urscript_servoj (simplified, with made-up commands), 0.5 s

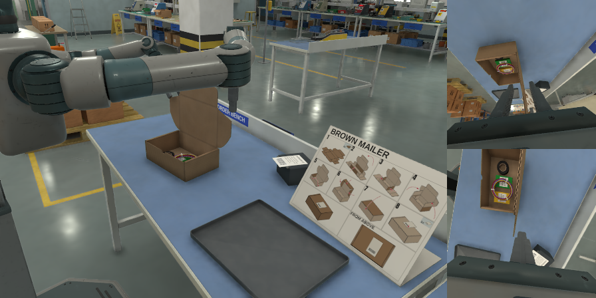R joints 94 28 -88 78 -88 94 -41, 707 -173 261, 0 0 -100, 100 3 0, 0. L joints 68 44 -59 87 108 -75 -53, 673 163 247, 1 -71 -70, 100 2 0, 44. Torso joints 754. Base. Camera -145 -1063 684, 61 67 -43, 74 -67 1
right: servoj([1.6338, 0.4888, -1.5316, 1.3670, -1.5311, 1.6469, -0.7237])
right: rq_move(255)
left: servoj([1.1835, 0.7660, -1.0282, 1.5151, 1.8928, -1.3103, -0.9190])
left: rq_move(168)
set_torso([0.754])
set_base([0.000, 0.000, 0.0000])

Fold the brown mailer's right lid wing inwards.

right: servoj([1.6070, 0.4943, -1.5402, 1.3884, -1.5488, 1.6205, -0.7092])
left: servoj([1.1285, 0.6902, -1.0860, 1.5266, 1.8166, -1.2002, -0.8895])
left: rq_move(184)
set_base([0.000, 0.000, 0.0001])
